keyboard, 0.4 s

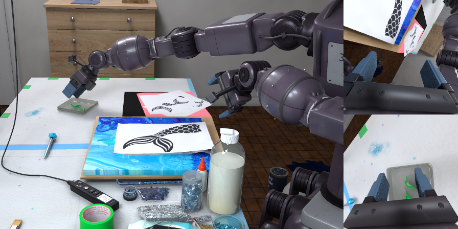R -373 549 1485, -65 76 -10, 25 33 91, 56. L 157 416 1121, -40 64 65, -34 -77 54, 94. Camera 607, 1 39 92, 100 -3 0

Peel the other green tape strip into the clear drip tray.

R> d33 r38 s9 i3 q1 l8
